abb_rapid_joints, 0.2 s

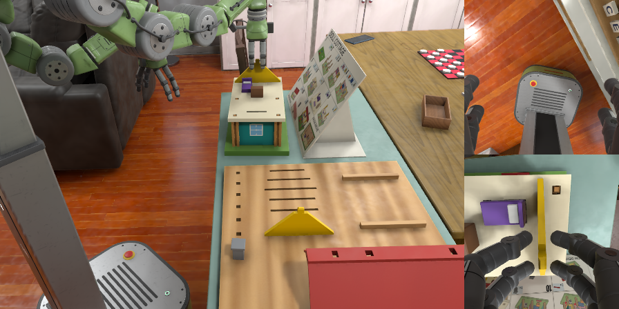R joints -10 47 23 35 132 131 101, 674 -89 195, 1 1 -100, 75 67 1, 18, tips 19 -17 147, 18 17 146, -18 17 146, -18 -16 146. L joints -13 -36 72 77 118 150 -129, 400 124 127, 0 0 -100, 17 -98 0, 126, tips 18 74 147, 18 -74 147, -18 -74 147, -18 74 147. Torso joints 703. Base. Camera -244 -920 679, 56 60 -57, 71 -70 -4
T_ROB_R: MoveAbsJ [-10.3,47.4,23.0,34.6,132.3,131.4,100.6], vmax, fine, tool0;
T_ROB_R: g_MoveTo 18.1;
T_ROB_R: Set_thumb [18.9,-16.7,146.7];
T_ROB_R: Set_index [18.4,17.4,146.2];
T_ROB_R: Set_middle [-18.4,17.1,146.3];
T_ROB_R: Set_ring [-18.4,-16.4,146.2];
T_ROB_L: MoveAbsJ [-12.9,-35.5,72.5,76.8,118.1,150.3,-129.2], vmax, fine, tool0;
T_ROB_L: g_MoveTo 126.1;
T_ROB_L: Set_thumb [18.4,74.0,146.6];
T_ROB_L: Set_index [18.4,-74.1,146.5];
T_ROB_L: Set_middle [-18.4,-74.1,146.5];
T_ROB_L: Set_ring [-18.4,74.1,146.5];
Set_torso [703.4];
Set_base [0.0,0.0,0.0];

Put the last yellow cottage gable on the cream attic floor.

T_ROB_R: MoveAbsJ [-10.4,47.9,25.5,33.5,129.9,134.8,98.4], vmax, fine, tool0;
T_ROB_R: g_MoveTo 18.5;
T_ROB_R: Set_thumb [19.0,-16.8,146.7];
T_ROB_R: Set_index [18.4,17.6,146.1];
T_ROB_R: Set_middle [-18.4,16.6,146.2];
T_ROB_R: Set_ring [-18.4,-17.4,146.3];
Set_base [0.1,-0.1,0.0];
